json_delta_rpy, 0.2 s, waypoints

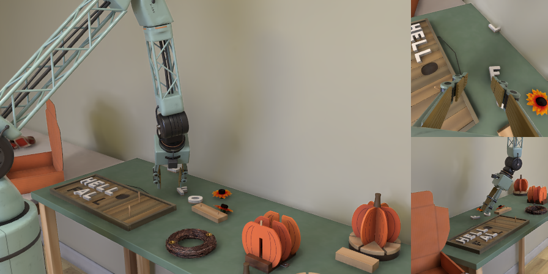R 699 13 77, 33 47 -82, 79 -61 -3, 68. Camera -455 -1296 760, 69 67 -28, 69 -73 -3

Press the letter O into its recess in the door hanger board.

{"arm": {"position": {"x": 45.5, "y": -79.9, "z": -12.6}, "rotation": {"roll": -1.0, "pitch": -1.3, "yaw": -13.7}}}
